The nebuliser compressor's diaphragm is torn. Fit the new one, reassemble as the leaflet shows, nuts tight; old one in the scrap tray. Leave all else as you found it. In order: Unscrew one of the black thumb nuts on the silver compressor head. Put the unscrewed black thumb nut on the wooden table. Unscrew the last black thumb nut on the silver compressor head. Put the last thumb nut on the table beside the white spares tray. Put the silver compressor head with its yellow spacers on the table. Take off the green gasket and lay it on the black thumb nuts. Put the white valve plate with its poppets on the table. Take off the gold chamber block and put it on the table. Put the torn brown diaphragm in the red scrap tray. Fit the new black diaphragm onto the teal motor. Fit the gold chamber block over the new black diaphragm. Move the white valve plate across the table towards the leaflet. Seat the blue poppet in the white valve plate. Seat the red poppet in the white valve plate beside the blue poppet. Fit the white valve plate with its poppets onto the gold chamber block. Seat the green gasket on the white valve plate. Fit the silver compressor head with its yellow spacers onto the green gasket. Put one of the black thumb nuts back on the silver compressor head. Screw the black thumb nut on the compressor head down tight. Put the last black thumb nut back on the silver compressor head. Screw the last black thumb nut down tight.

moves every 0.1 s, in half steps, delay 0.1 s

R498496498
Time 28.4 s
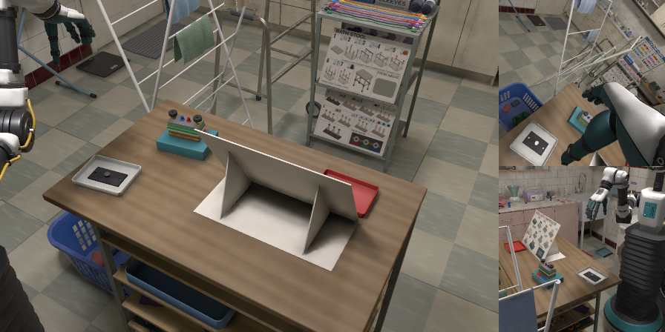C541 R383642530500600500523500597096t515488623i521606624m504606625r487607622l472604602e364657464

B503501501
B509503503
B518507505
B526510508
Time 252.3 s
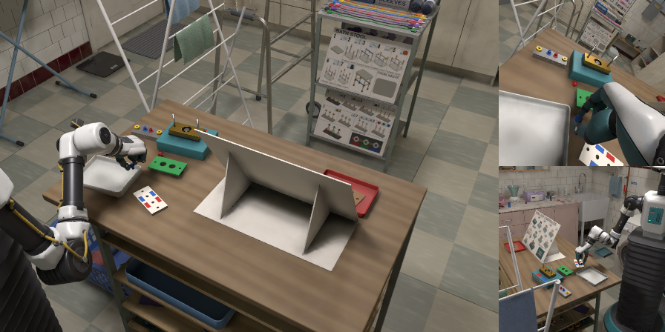C541 R411730520494599515566493575003t515534624i515561625m507544564r490542557l478541552e390723424

R516502471517534511500
R516502471517534511500
R516502471517532509500
R516504471515532509500
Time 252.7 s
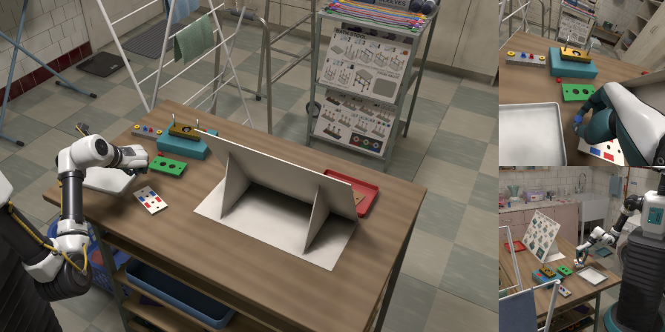C541 R414730514492595529582490556003t515534624i515561625m507544564r490542557l478541552e393722413

R514504471517532509500
R514504471517534511500
R514504471517534511500
R516504473517532509500
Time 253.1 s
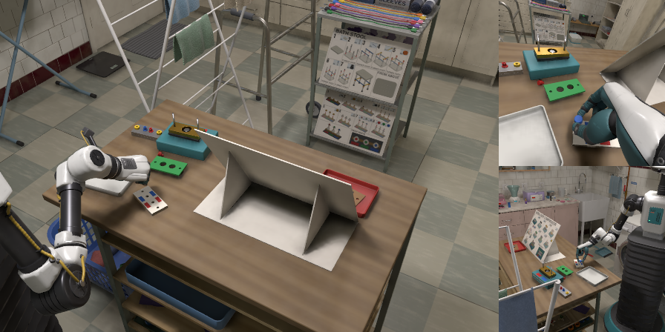C541 R418732508494591542593490534003t515534624i515561625m507544564r490542557l478541552e394720404

R514504473515532509500
R512506475515530509500
R510510479513526507500
R507520485508516505500
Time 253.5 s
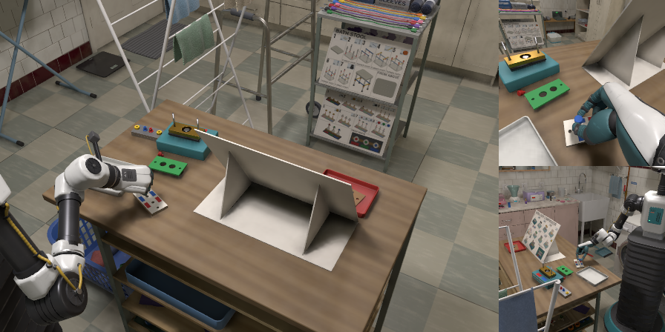C541 R421732503499585553599494512003t515534624i515561625m507544564r490542557l478541552e394718398

R502524494504510502500
R498522498
R498516500
R498506502
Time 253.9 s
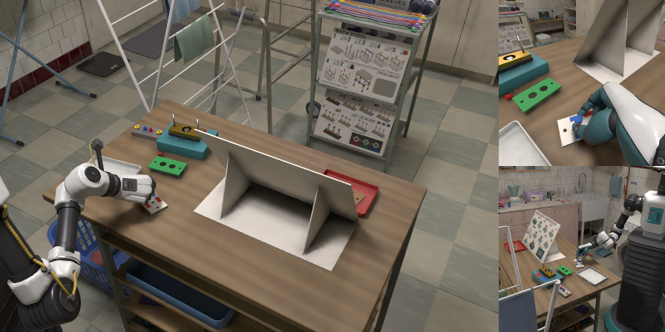C541 R423737501502582557600496503003t515534624i515561625m507544564r490542557l478541552e391719395

hold
R498498502
hold
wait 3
R496498504
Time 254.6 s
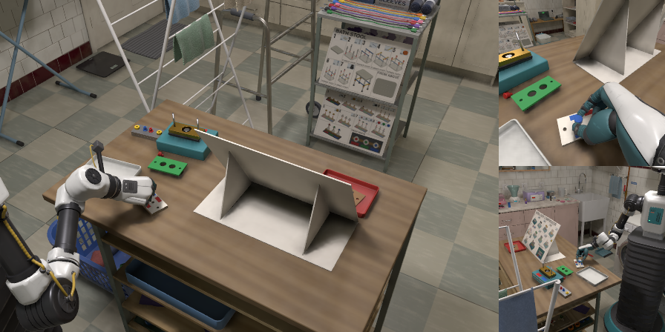C541 R423738501502583556600496503003t515534624i515561625m507544564r490542557l478541552e391719395

hold
hold
R498498500500500502500
hold
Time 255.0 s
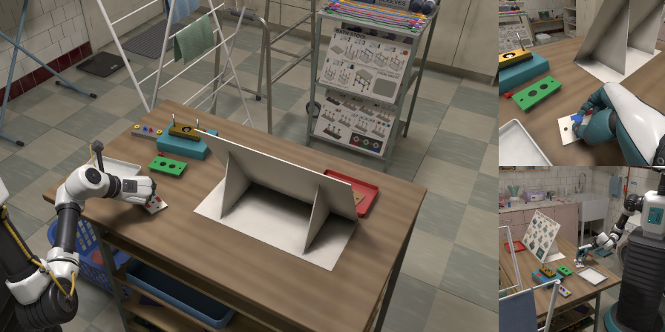C541 R422738501502583556600496503003t515534624i515561625m507544564r490542557l478541552e390719395

hold
R498502502
R500504502
R500504500
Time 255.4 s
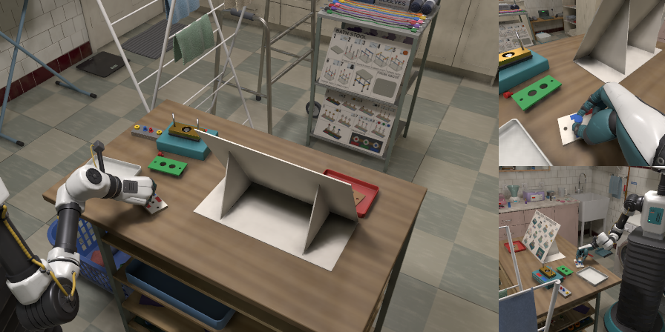C541 R423739501501583556600497503003t515534624i515561625m507544564r490542557l478541552e391719395

R498504500
hold
hold
hold
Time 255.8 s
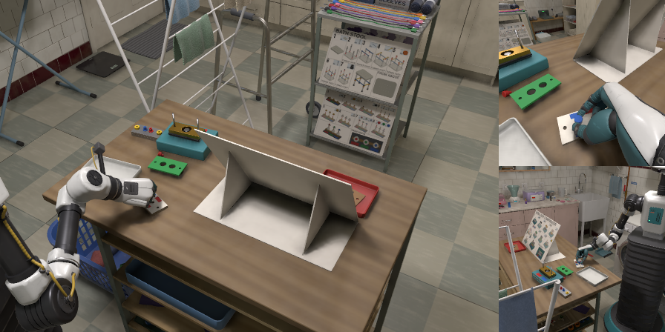C541 R423740501501582557600497503003t515534624i515561625m507544564r490542557l478541552e390719395

hold
R498498502
hold
R498500502
R498502502
R498504502
R498504500
R498504500
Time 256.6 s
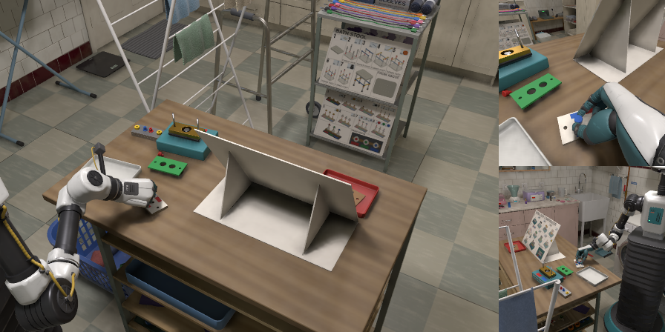C541 R423741501501582557600497503003t515534624i515561625m507544564r490542557l478541552e390719395

hold
hold
R498498502t499503499i500496499
Rt499500500i500499500
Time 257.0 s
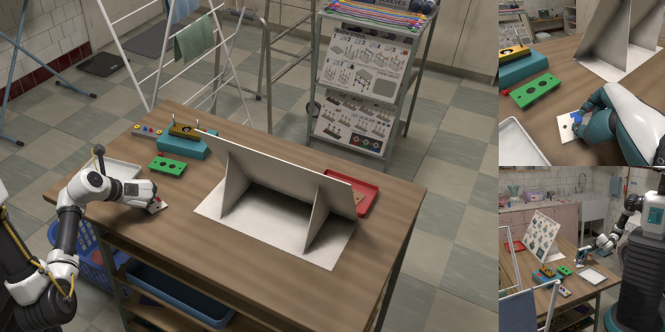C541 R423741501501582557600497503003t516534624i515561625m507544564r490542557l478541552e390719395

R498496502t500498500i500502500
Rt500496500i500504500
Rt500492500i500506500m500500502r500500502l500500502
Rl500498503
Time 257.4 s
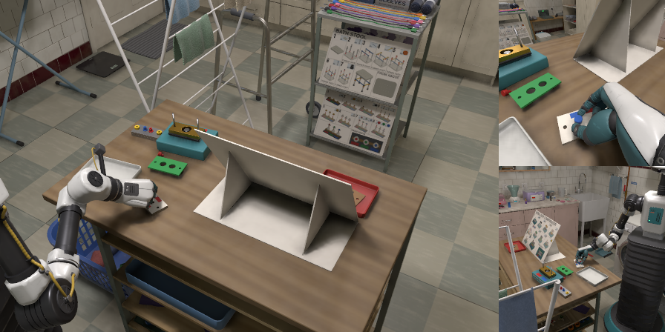C541 R423741501501582557600497503007t516532624i515563625m507544564r490542557l478541552e390719395

Rt499496500i499502500m500499507r500497504l500499502
Rr500498504l501498503
Ri500499500m500501504l501498503
Rm500500502r500500502
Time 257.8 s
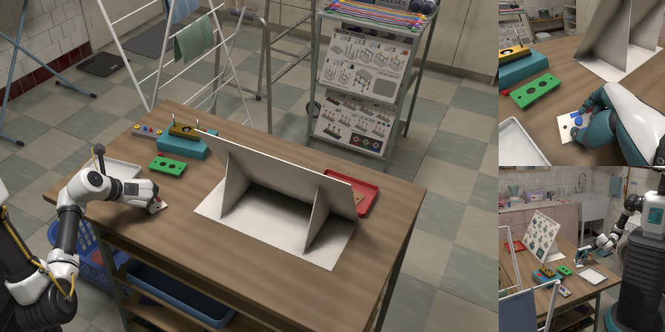C541 R423741501501582557600497503015t515526624i515568626m507543570r490540561l478540555e390719395

Rm500500502r500500502l500500502
Rr500500502
Rm500500502r500500502
Rl500500501
hold
R498494500
R498486500
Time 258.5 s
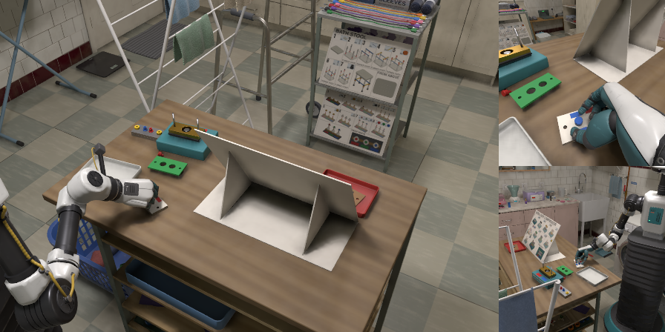C541 R423741501501582557600497503014t515526624i515567626m507543574r491540565l479539559e390719395

R498476504
R497466508498500500500
R498466522494502500500t500503499i500496499
R501474542490506501500t501508498i501492498m500500498r500500499l500501499
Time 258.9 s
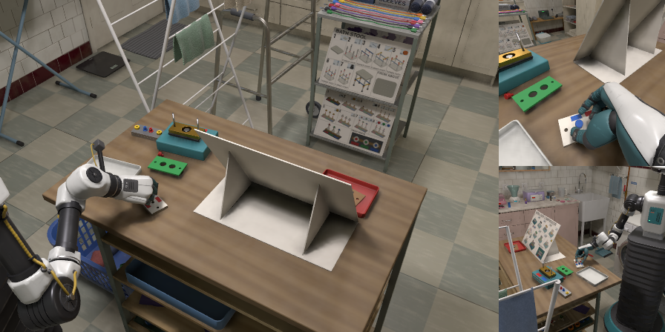C541 R423737502501583556600497503014t515526624i515567626m507543574r491540565l479539559e391719396

R501482560486508501500t500503499i500497499m499500500r499500500l500501500
R500486570484510501500t501505499i501495499m500500498r500500499l500501499
R500488572484510501500t500509498i501492498m500500497r500500497l501500497
R502486572484512503500t501510498i501490497l501501497
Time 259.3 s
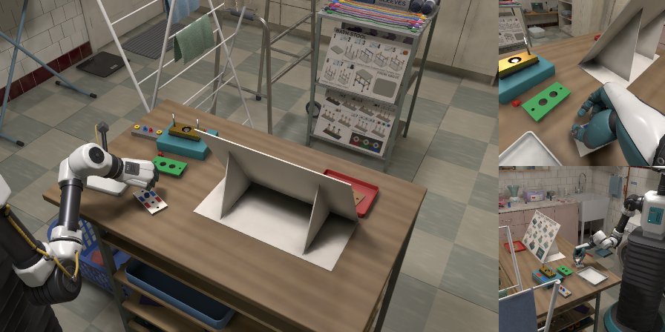C541 R423733512503587549600498498006t515531623i516562624m506543573r490540565l478540559e385724416

R502486572484512503500t499494502i498507502m500500502r500500502l500500501
R502486572484510501500i498511503m500500502r500500502l500500502
R500492570484510501500m500500502r500500502
R501496566486510503500m500500502r500500501l500500501
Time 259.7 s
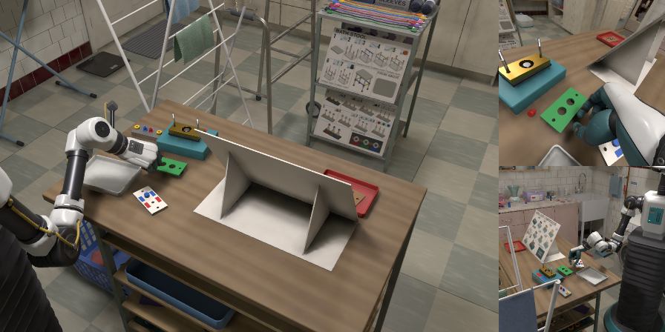C541 R424731527504592538600500490006t515532624i515562625m507543573r490540565l479540558e379723441

R501500562488508503500
R501502562488508501500l500499501
R501504560490508501500
R501506560490506501500
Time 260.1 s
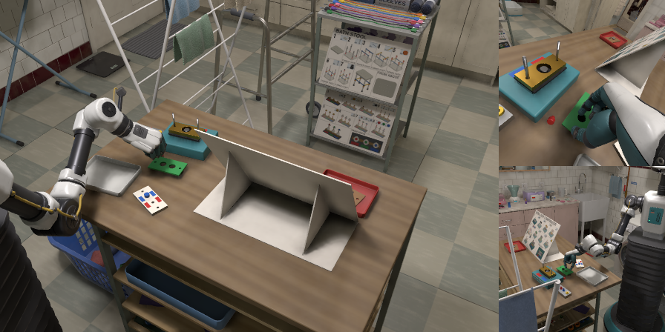C541 R425732540504596529599500484011t515528624i515565625m507543574r490540566l478539559e376717459

R502504552492506501500
R501502540494504500500
R500500522
R499496508500502500500
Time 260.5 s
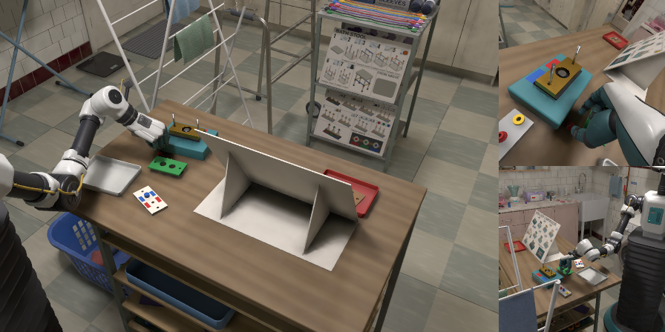C541 R426734551504597522598500480011t515528624i515565625m507543575r490540566l478539560e375709471

hold
R496496498500500500500
hold
R498498498
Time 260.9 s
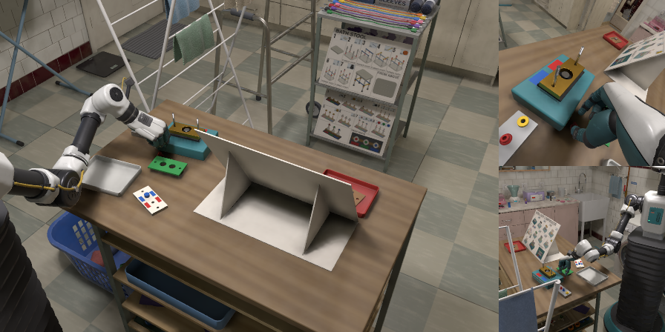C541 R426734552504597522598500479011t515528624i515565625m507543575r490540566l478539560e375708472

R498502496
R498510496500502500500
R498518494
R498524494500504500500
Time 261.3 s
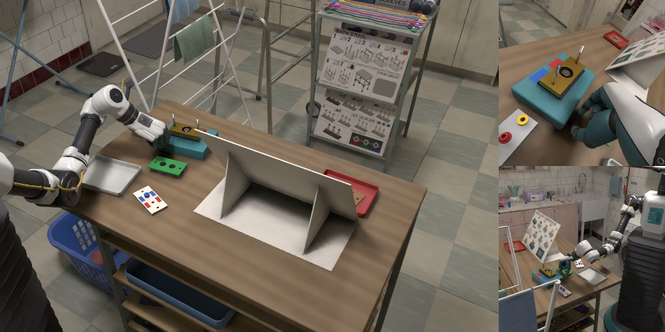C541 R426735552504597522598500479011t515528624i515565625m507543575r490540566l478539560e374708472

R498524496
R496520498
R498514498
R498508498
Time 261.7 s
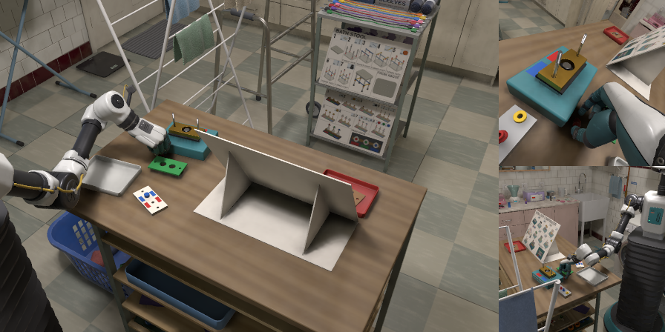C541 R426741551505598522597500477011t515528624i515565625m507543575r490540566l478539560e374709471

hold
R498498498
Rt500505500i500495500
hold
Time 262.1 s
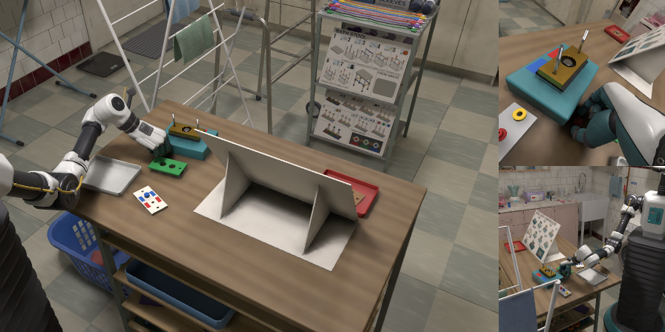C541 R426742551505598522597500477011t515528624i515565625m507543575r490540566l478539560e374709471

Rt500505500i501495500
Rt500505500i501494500
Rt500505500
Rt500500499i500494500
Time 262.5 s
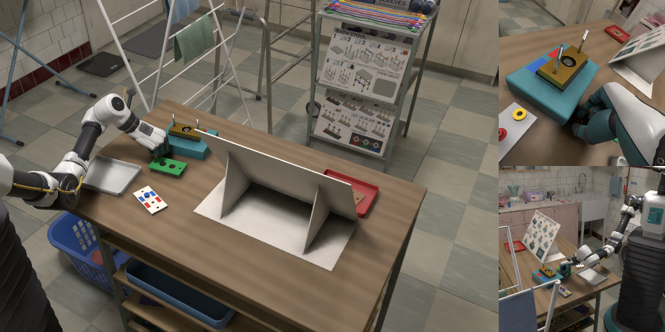C541 R426742551505598522597500477002t515534625i516559626m507543575r490540566l478539560e374709471

Rt500499499i501493499
Rt501506498i501494498m500500499
Rt501510498i501495498m500500497r500500498l501501498
Rr500500497
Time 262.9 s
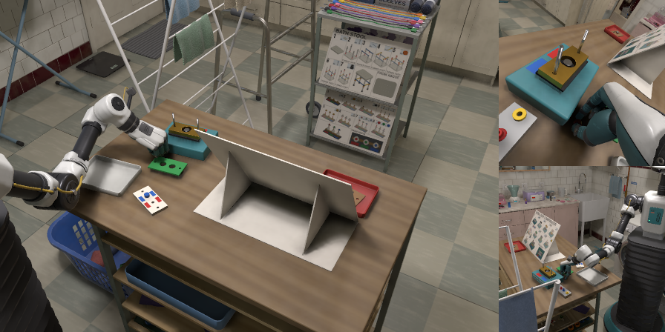C541 R426742551505598522597500477001t515533624i516555626m507543574r490540566l478539560e374709471

R498498498m500500497l501500497
Rt500507499i501494498m500500497r500500497l500500498
Rm500500497r500500497l500500498
hold
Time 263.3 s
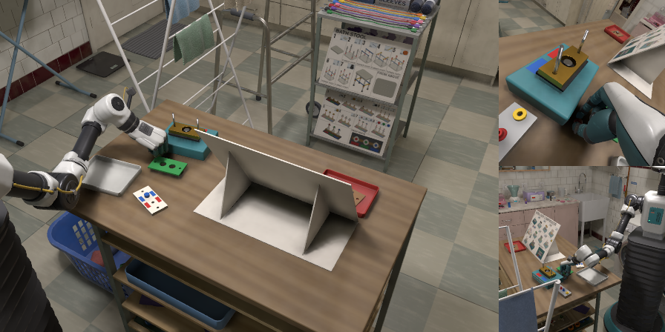C541 R426742551505597522597500477000t515535625i516557626m507543570r490540562l479539556e374709471

Rt500507498m500500497r500501498l500501498
hold
R498498498
R496496498
R488494499
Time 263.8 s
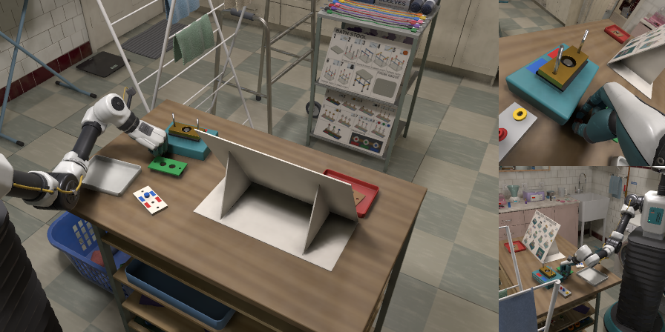C541 R425742551505597522597500477000t515535625i516557626m507543567r491541560l479541554e374709471

R478494502
R470494502
R468494501
R468496501
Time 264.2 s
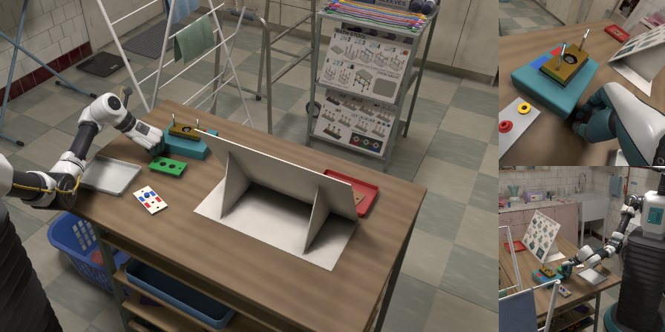C541 R422742552505598522597500477000t515535625i516557626m507543567r491541560l479541554e371709471

R468498501
R468496503
R468496501
R472498500
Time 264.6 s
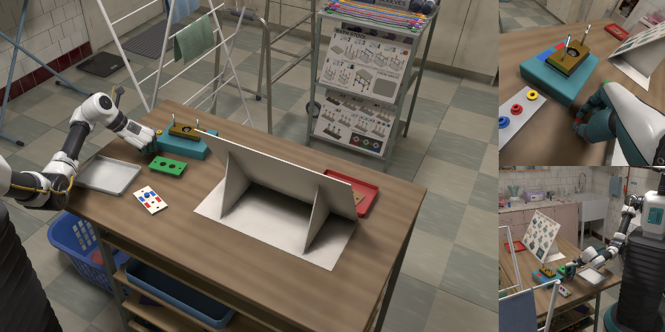C541 R416742552505598522597500477000t515535625i516557626m507543567r491541560l479541554e367710471

R482500499
R492500501
hold
R496498498
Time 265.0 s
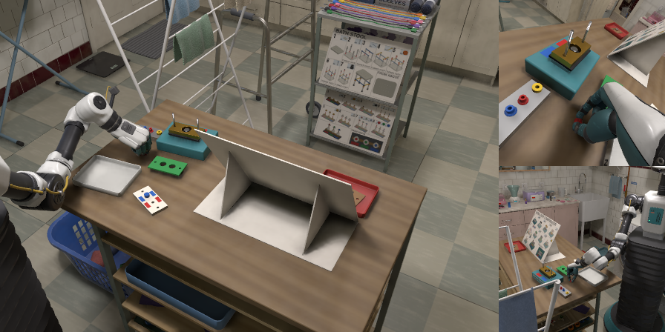C541 R412742553505597522597500477000t515535625i516557626m507543567r491541560l479541554e365710471

hold
hold
Rt501505498i501495498r499501499
Rt500502500i500498500r500501500
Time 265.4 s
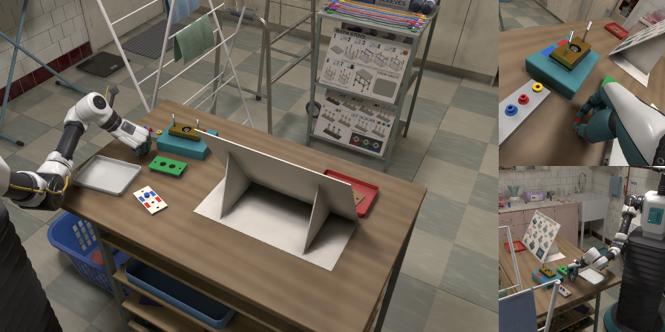C541 R412742553505598522597500477000t515536625i516557626m507543567r491541560l479541554e365710471

Rt500499500i500501500r500499500
Rt500497500i500503500r500499500
Rt500494500i500505500
Rt500490500i499510499m500500502r500500502l500500502
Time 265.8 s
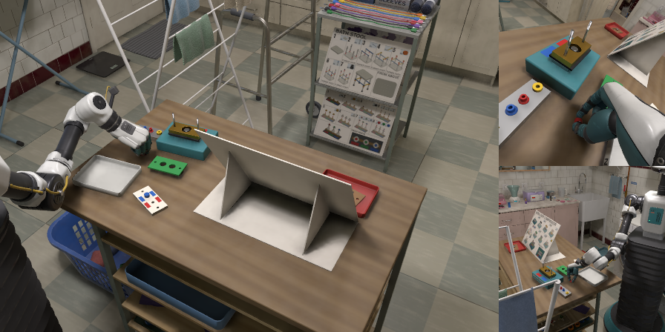C541 R412742553505598522597500477002t515534625i516559626m507543567r490540559l479541554e365710471

Rt500494500i498510499m500499504r500500504
Ri499506499m500498504r500500504
Ri499500500m500499503r500500504l500500502
Ri500498500m500500502r500500502
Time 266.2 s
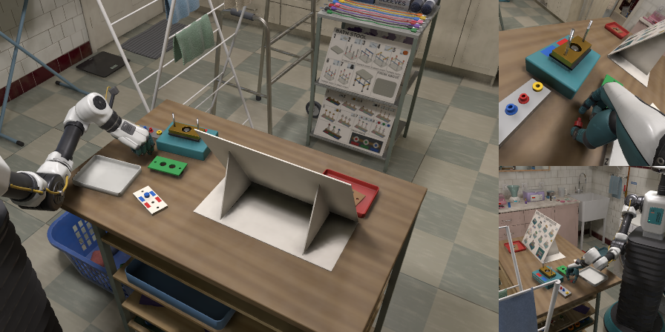C541 R412742553505598522597500477014t515527625i515569625m507542570r490540563l478541556e365710471

Rr500500502l500500502
Rm499501502
Ri500499500
Rl501499502
Rm500501501
Rm500501501l500499501
Rm500501501
hold
R500496496
hold
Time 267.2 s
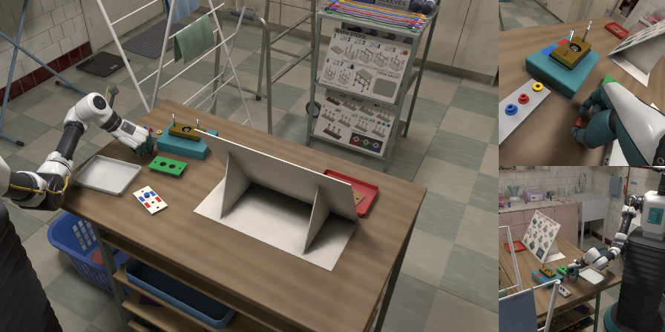C541 R412742553505598522597500477014t515526625i515568625m506543574r490540566l478539560e365710471

R498496496l501500500
hold
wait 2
R498488498
R498476498
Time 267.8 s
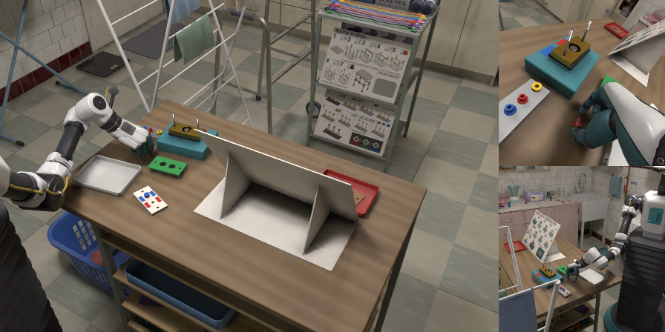C541 R412742552505598522597500477014t515526625i515567625m506543574r490540566l479539560e365710471

R498462498500498498500
R498458498500496498500
R498464500496488498500
R498474500490480499500
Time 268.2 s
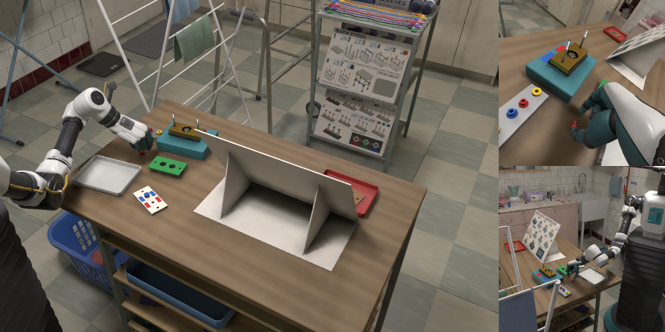C541 R412737552505597522598500478014t515526625i515567625m506543574r490540566l479539560e364710472

R498484502488472497500
R498490502486466497500
R498494500486464497500
R498494500486464495500
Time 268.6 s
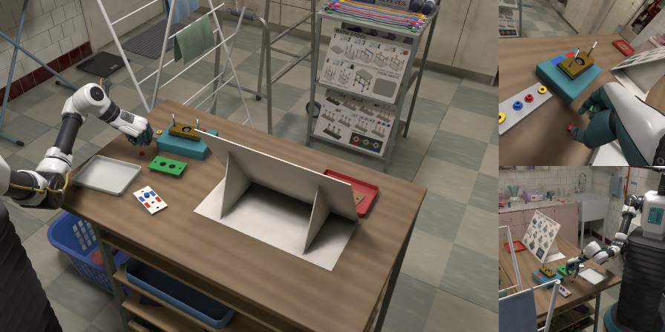C541 R412734553503599514600497497014t515526625i515567625m506543574r490540566l479539560e365709472

R498494500486464495500
R498494500484464497500
R498494500484462497500
R496494500486464495500
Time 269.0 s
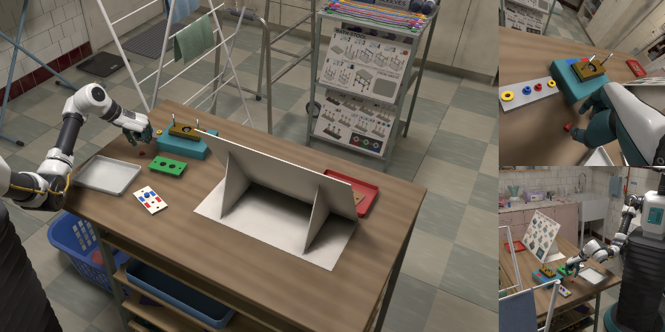C541 R412733553503600504597496523014t515526625i515567625m506543574r490540566l479539560e366710471

R496496500486464497500
R496496500486464497500
R496496500486464495500
R494496498485464491500
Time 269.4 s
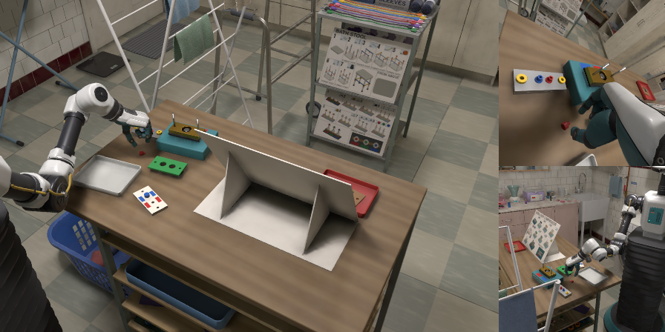C541 R412733553505600494588498547014t515526625i515567625m506543574r490540566l479539560e367710470

R494496498487464489500
R494498500489466487500
R494500500489468483500
R494502498490466481500
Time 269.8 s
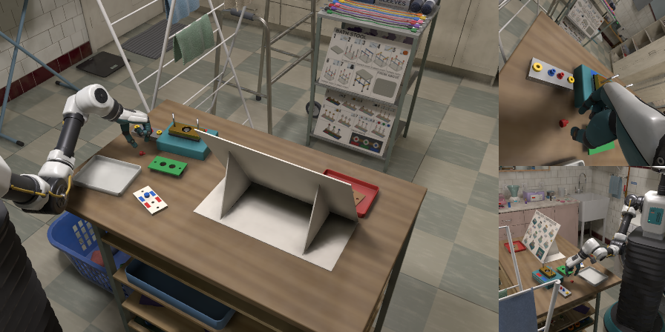C541 R411733553515598487573498568014t515526625i515567625m506543574r490540566l479539560e367711469

R492502499490466481500
R494502496490466481500
R494500498491468483500
R494502496491468483500
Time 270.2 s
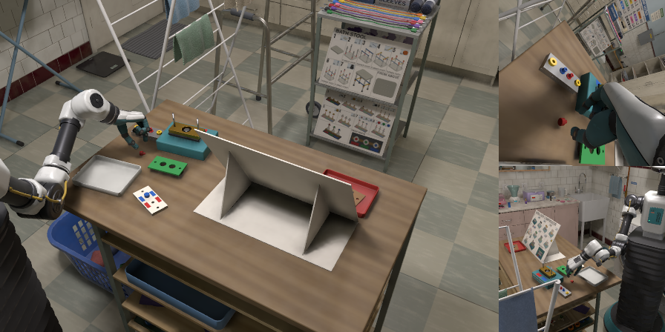C541 R411733553532594485554495584014t515526625i515567625m506543574r490540566l479539560e364714466

R494500498490466481500
R494502498490466481500
R494504498490466481500
R494502496491468483500
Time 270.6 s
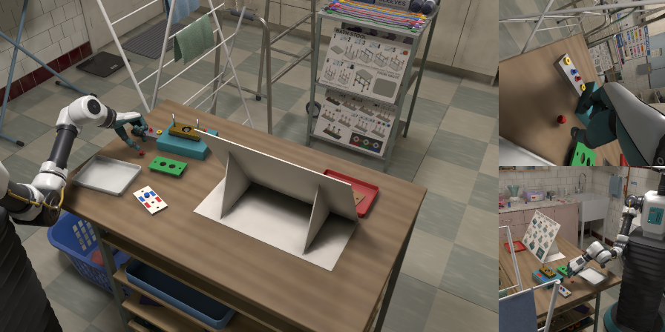C541 R411734553547587487532496595014t515526625i515567625m506543574r490540566l479539560e363716463

R496502496491474487500
R496498496493482491500
R498498498498490494500
hold
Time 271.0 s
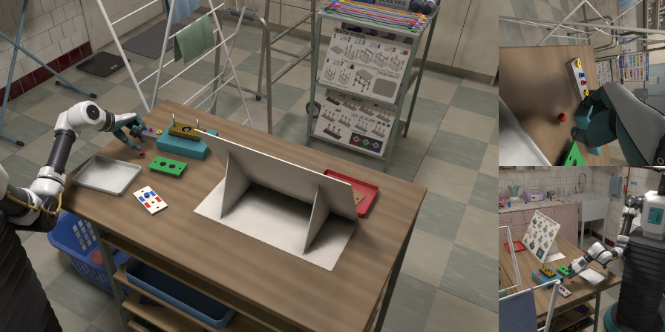C541 R411735553557582492514500599014t515526625i515567625m506543574r490540566l479539560e362717460

hold
R498496498500500500500
hold
R498498498500500496500
R496500498499498492500
R494506496499498486500
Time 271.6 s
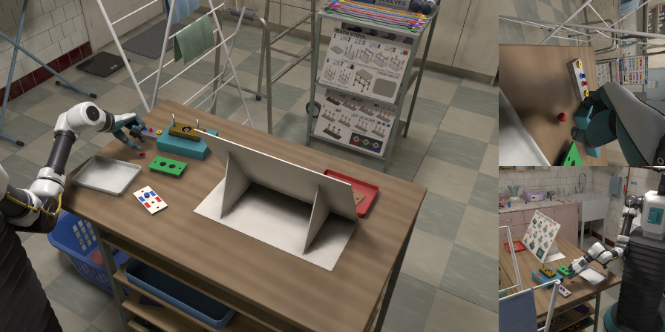C541 R411735553559580493512500599014t515526625i515567625m506543574r490540566l479539560e362718460

R492510499498498478500
R492514499498498474500
R492514499498496472500
R492514497498496476500
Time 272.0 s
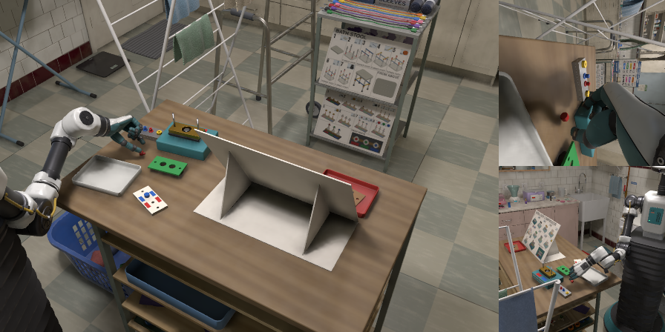C541 R410737553569572492511500599014t515526625i515567625m506543574r490540566l479539560e358719458

R492516497499498482500
R496518498499500490500
R498520498
R500516498
